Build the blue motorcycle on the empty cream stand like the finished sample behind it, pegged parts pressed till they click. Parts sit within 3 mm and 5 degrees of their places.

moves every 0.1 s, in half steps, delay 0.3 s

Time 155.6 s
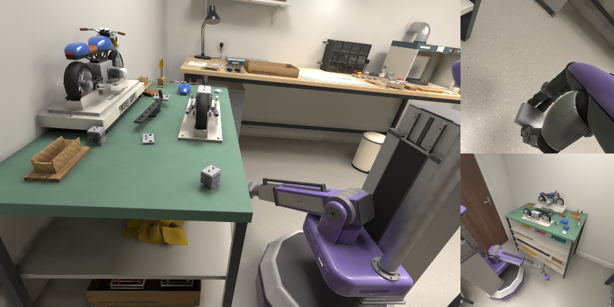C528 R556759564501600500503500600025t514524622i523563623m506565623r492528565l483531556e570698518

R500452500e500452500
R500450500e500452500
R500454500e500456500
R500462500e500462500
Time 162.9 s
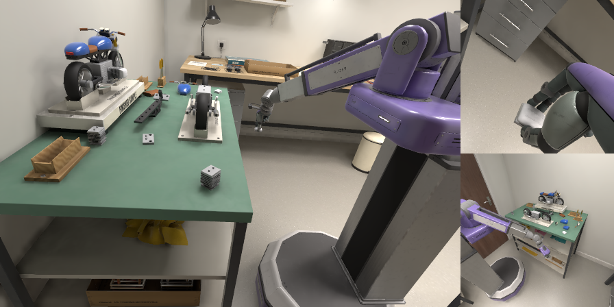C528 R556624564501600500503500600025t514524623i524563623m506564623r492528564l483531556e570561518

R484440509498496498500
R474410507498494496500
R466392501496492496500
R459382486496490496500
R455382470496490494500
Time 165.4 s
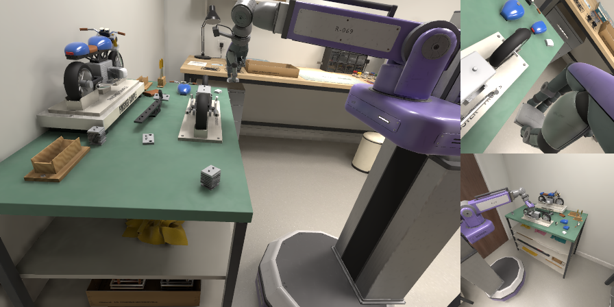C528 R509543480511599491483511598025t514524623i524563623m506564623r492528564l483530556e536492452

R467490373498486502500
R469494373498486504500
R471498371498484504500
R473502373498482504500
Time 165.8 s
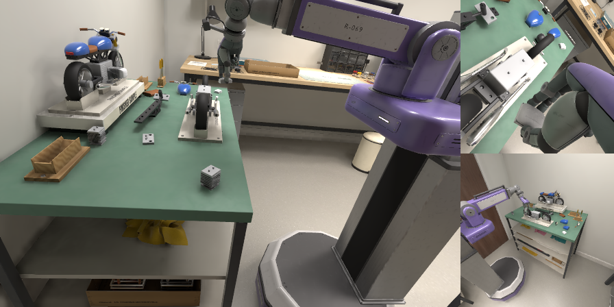C528 R501539455510599491477511597025t514524623i524563623m506564623r492528564l483530556e531489432

R477508373498478506500
R479514373498476506500
R483520373498474506500
R487524372498472508500
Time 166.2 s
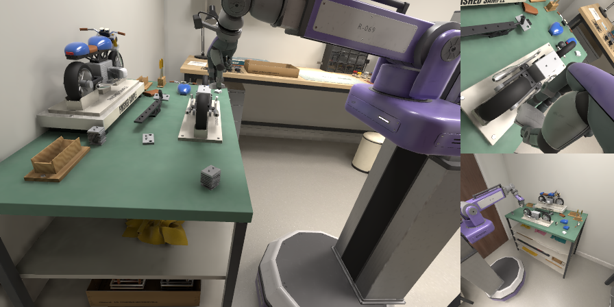C528 R496539428509599493466510593025t514524623i524563623m506564623r492528564l483530556e529488411

R493532374500470508500
R499542378500468508500
R507554384500466510500t503518495
R518564391502464510500
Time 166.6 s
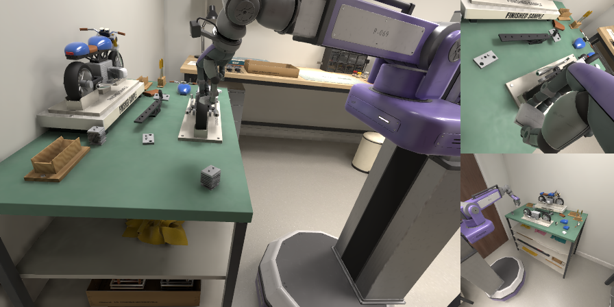C528 R492542402506600494449508586025t514524623i524563623m506564623r492528564l483530556e530491391

R524570413502468508500
R526568439500472508500
R517558467
R510544488500494502500
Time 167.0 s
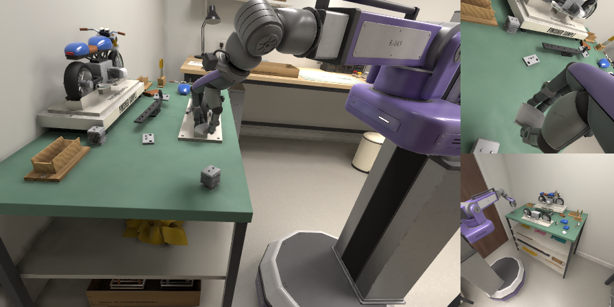C528 R494553377501600497430502571025t515524623i524563623m506564623r492528564l483530556e537501374

R502524498
hold
hold
hold
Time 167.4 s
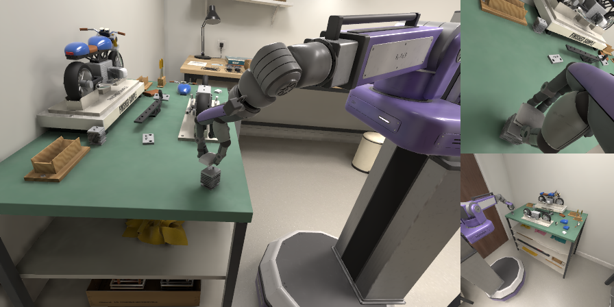C528 R497565369498600498422499562025t515524623i524563623m506564623r492528564l483530556e543512369

hold
hold
R500498504
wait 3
R506504504498496498500
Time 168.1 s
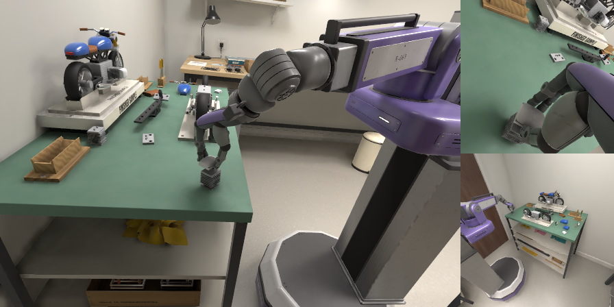C528 R497566369498600498421499562025t515524623i524563623m506564623r492528564l483530556e543513369

R510508504498494498500
R508508504500496498500
R504506502
R500508500t502518495i498491498m500493498
R500508502
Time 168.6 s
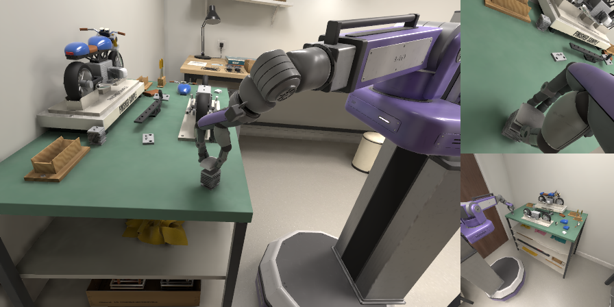C528 R498567369499600498420500560025t515524623i524563623m506564623r492528564l483530556e544513370

R500508502
R502506502
R502504502
hold
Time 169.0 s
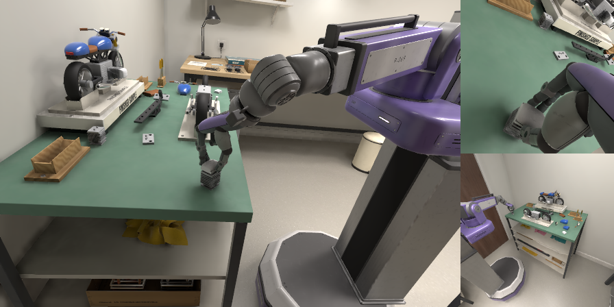C528 R498569369499600498420501560025t515524623i523563623m506564623r492528564l483530556e544514370

hold
Rt500509498i500495499m500497499r500500499
Rt501500500i500501500m499500500r500500501
Rt500499500m500501500r499500500
Rm500501500r500500499
Rt500499500i500501500m500501500r500500499
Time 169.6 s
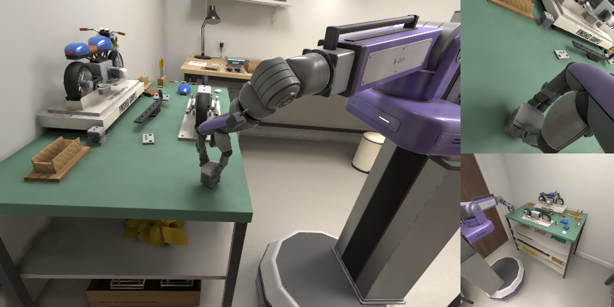C528 R498570369499600498420500560025t515523623i523563623m506564623r492528564l483530556e544515370

Rm500501500
Rt500495500i500505500m500505500r500500501
R500498502i500510500m500509500r500500504l500500506
Rt500497500i500508500m500507500r499502509l500499507
Rt500501500l500501509
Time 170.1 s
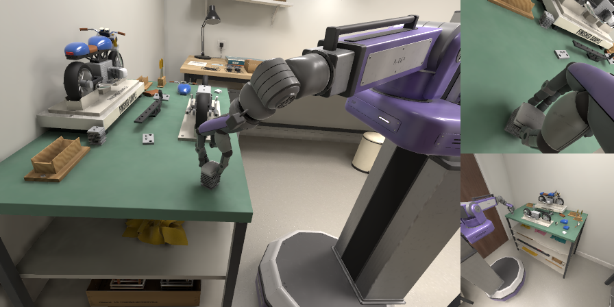C528 R498570369499600498420501560029t515521623i523565623m506566623r492528565l483530557e544515370

Rt500503500i501501500r499502506l500501505
Rt500503499r500501503l500501503
R500490502r500501503l500501502
R500474502l500501502
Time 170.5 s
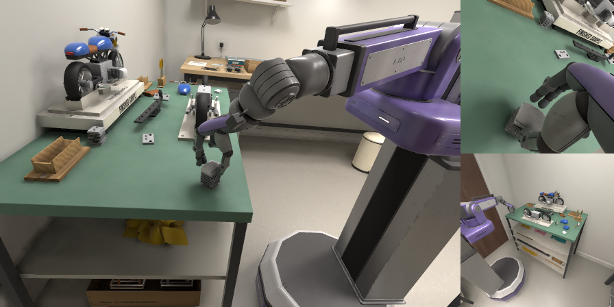C528 R498570369499600498420501560041t515518623i523574623m506574623r491530573l483530563e544515370

R502468502498506500500t500504500i500496500m500496500r500501502l500502505
R502470500498514500500t500505499m500497499l500501504
R502478500500522500500t500501500i500498500m500498500r500500501
R502484498500528500500t500502500i500499500m500499500
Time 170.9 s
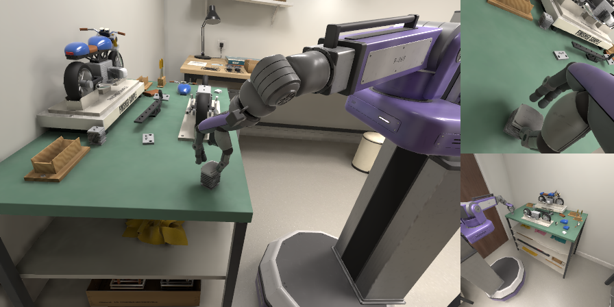C528 R498568369499600498420501560038t515521622i524574623m506574623r491531577l482531567e544514370

R504488494498530500500t500504499i500497499m500497499r500499499
R506490490498528500500t500500501i500499500m500499500r500500499
R510492488500528500500t500500501
R511498486502530498500t500499501
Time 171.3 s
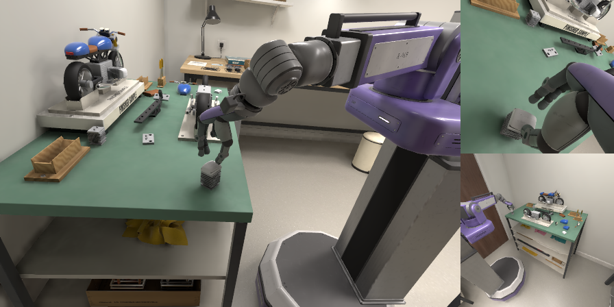C528 R499563369499600497429501571032t515524622i524571623m506571623r491532579l482532570e542510367

R511504486504528496500
R508508490504524496500
R506514494504516498500
R502520498
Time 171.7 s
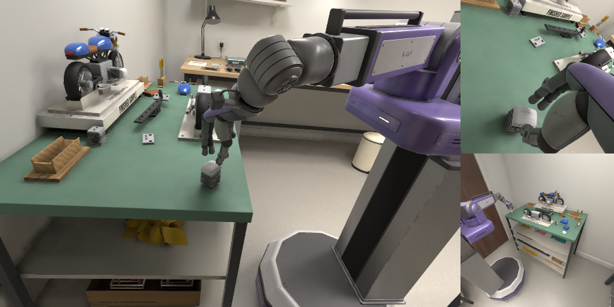C528 R500562366498600497446501584030t515525622i524570623m506570623r491532578l482532570e540509361

R502522502
R500520502
R502520502498500500500
R502526500
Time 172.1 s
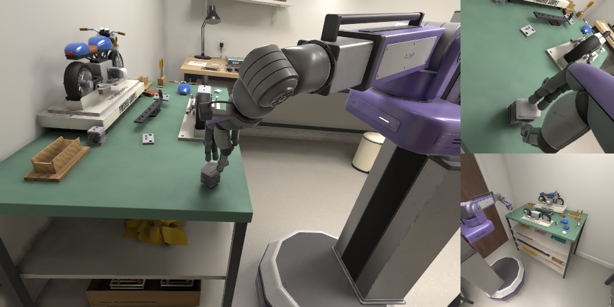C528 R501565364500600500456500590030t515525622i524570623m506570623r491532578l482532570e537512356

R502528500
Ri500501500m500502502
hold
hold
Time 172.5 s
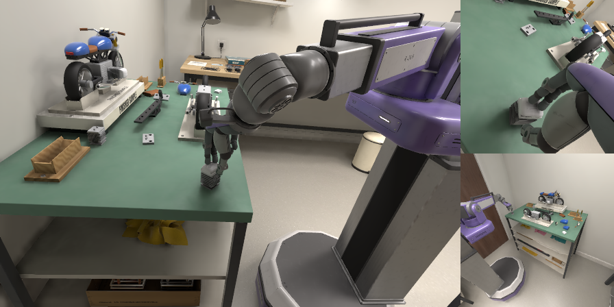C528 R501567364499600501456498590029t515525622i524569623m506569622r491532578l482532570e537514356

R500512498i499502500m500503503
R500494500m500504503
R498478502
R494466508492496498500t500498500i500501500m500504502
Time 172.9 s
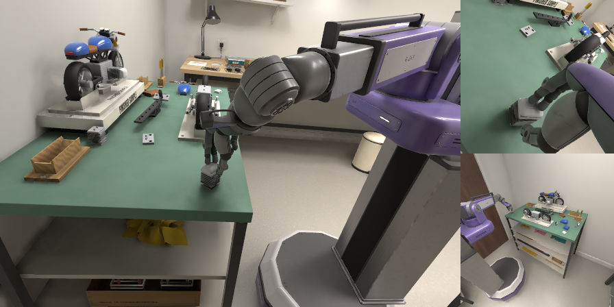C528 R501567364498600502456497590029t515525622i524569623m506569621r491532578l482532570e537514355

R487466519486486497500t500495500i500504500m500504499
R481474529480476493500t500493500i501506500m500505499
R479486529477466485500
R479492525477460481500m500502499
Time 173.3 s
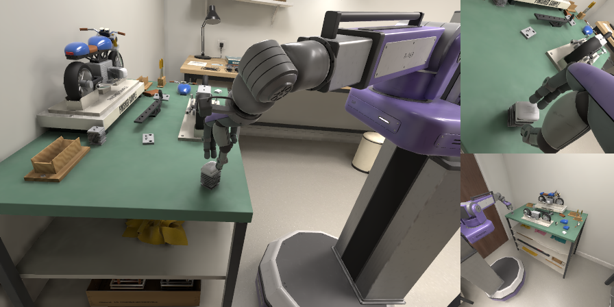C528 R501562365500600498454502589033t515525622i523571623m506573625r491532578l482532570e537510357

R483498521477454481500i500501500
R485500519475450481500
R487502517473448481500
R487504515471444483500
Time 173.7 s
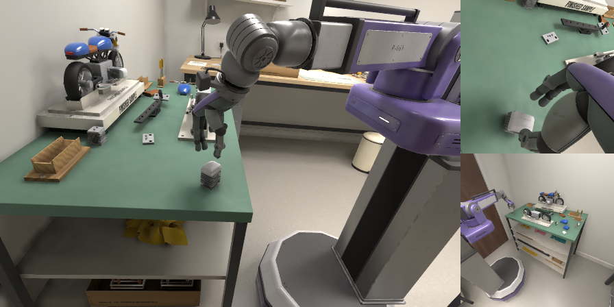C528 R497560369514598484435521573044t515519622i524577623m506577623r491532578l482532570e533504370

R487506515469442487500
R489506514470440493500
R489506514468440497500
R491506514466440499500
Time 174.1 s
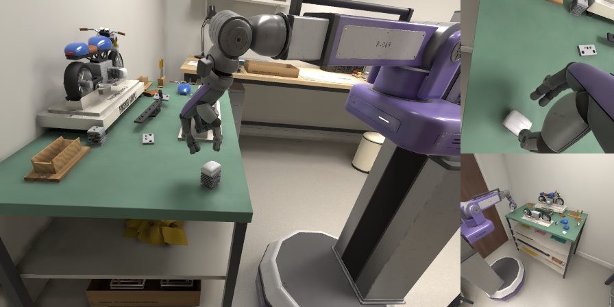C528 R494560372534591475418542538044t515518622i524577623m506577623r491532578l482532570e526502384

R491508514464442503500
R491508514462442508500
R491510514462444510500
R491510514460446512500
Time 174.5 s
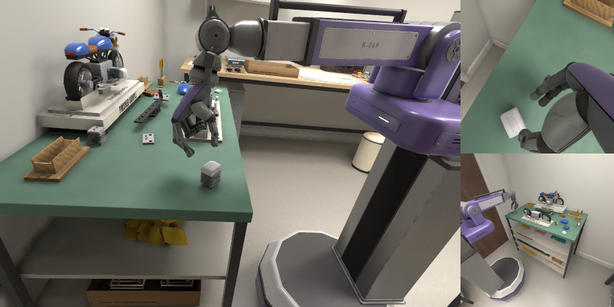C528 R492562374548583473412547490044t515518622i524577623m506577623r491532578l482532570e518505398

R491514516457450514500
R489514516455452516500
R489516518456458512500
R489518516460466508500
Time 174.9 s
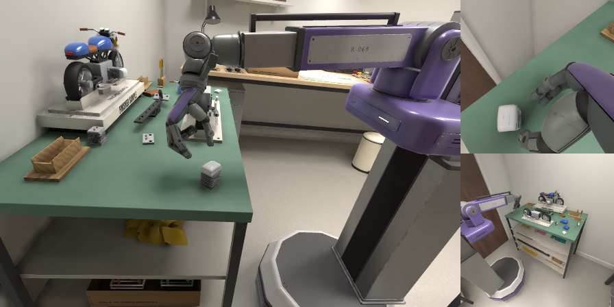C528 R490564376553579470423532445044t515518622i524577623m506577623r491532578l482532570e510513411

R491516514468476505500
R494510510478484503500
R498504506488492500500
hold
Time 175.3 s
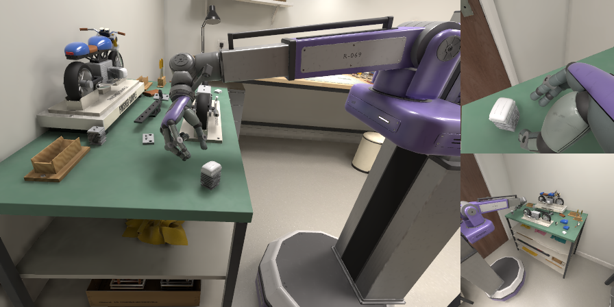C528 R488567379557573463440506420044t515518622i524577623m506577623r491532578l482532570e499525422

hold
hold
hold
R515504481
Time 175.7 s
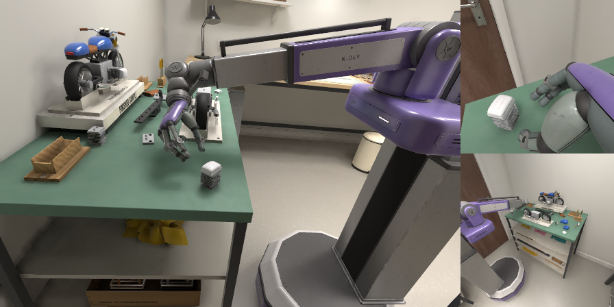C528 R487568380558571460444499417044t515518622i524577623m506577623r491532578l482532570e496530425

R531512463502500498500
R538520458
R537524464
R531526477
R523522483t500503500i500498500m500499500
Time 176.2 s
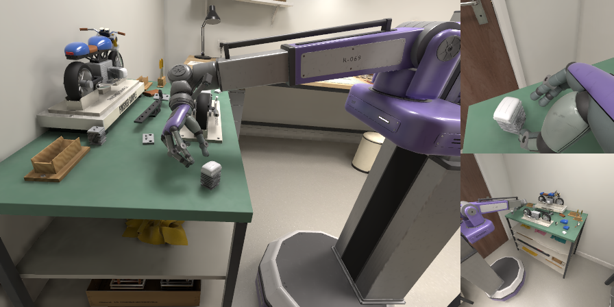C528 R491570375559571461444501417044t515518622i524577623m506577623r491532578l482532570e498531422

R516514491t500506500i500495500m500495500
R508506498
Rt500505500i500495500m500495500
Rt500505500i500495500m500495500
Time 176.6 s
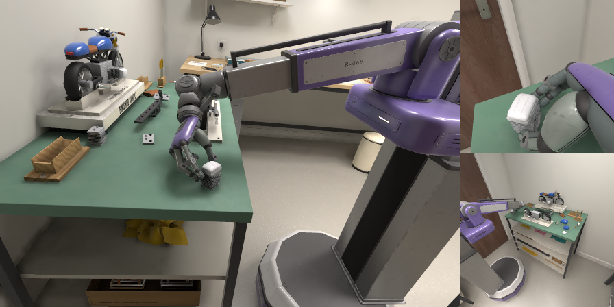C528 R496575370559571461444501417042t515519622i524576623m506577623r491532578l482532570e504535417

Rt500500499i500497500m500495500
Ri500501500m500498500
Rt501511497i499495499m500497499r500499498l500500499
Rt502523493i499490498m500493497r500499496l501499497
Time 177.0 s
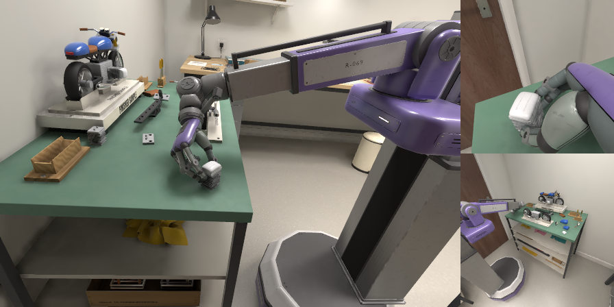C528 R497576370559571461444501417032t515524623i524571623m506571623r491532578l482532570e505536416

Rt503530490i498485497m499488495l501499496
Rt503527490m499487495r500499496l502499496
Rr500499496l502500496
Rr500499496l501500496
